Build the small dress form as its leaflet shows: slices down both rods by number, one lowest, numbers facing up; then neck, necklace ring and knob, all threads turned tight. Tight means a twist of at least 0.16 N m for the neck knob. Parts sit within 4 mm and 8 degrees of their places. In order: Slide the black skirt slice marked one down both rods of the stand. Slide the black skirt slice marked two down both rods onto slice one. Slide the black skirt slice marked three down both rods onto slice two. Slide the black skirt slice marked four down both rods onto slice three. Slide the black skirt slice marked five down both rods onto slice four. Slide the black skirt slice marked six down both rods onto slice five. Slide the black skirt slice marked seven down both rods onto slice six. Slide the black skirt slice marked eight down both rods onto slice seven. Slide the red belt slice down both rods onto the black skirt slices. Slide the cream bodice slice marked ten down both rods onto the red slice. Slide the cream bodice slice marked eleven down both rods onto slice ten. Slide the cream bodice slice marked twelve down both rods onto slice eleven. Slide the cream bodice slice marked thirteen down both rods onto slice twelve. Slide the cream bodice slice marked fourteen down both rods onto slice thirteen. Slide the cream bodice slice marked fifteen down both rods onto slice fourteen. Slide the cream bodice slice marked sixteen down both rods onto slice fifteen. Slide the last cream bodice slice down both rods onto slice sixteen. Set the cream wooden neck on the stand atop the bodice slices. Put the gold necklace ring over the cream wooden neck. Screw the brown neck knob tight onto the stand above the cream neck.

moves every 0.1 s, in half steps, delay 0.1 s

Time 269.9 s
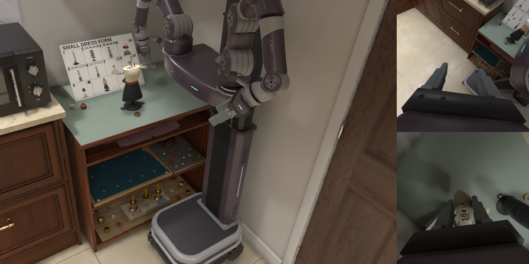C535 R445731731522597501513498401042e451615700 L523664506432570523532500595069e551570534

R470422433499478499500
R469422430499478501500
R472424430499478501500
R474424429500478500500
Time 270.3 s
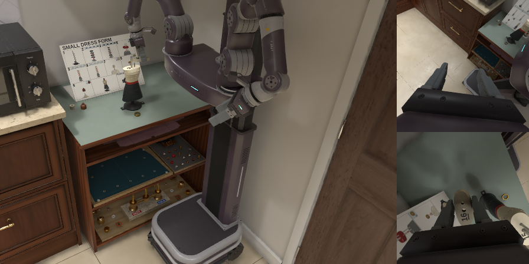C535 R439714717521598505529499404042e448598687 L523664506432570523532500595069e551570534

R478426427500478500500
R481428424500476500500
R483432421499476501500
R488440423499478501500
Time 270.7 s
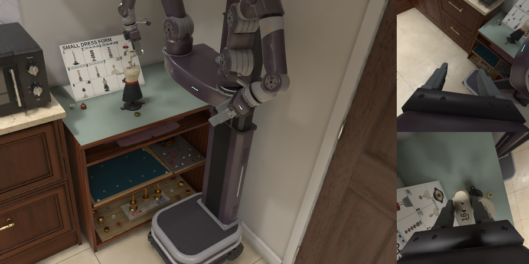C535 R434698702520597510545500411042e449584672 L523664506432570523532500595069e551570534

R494462439499482501500
R500486459499488501500
R500514470497492500500
R499532477499494499500
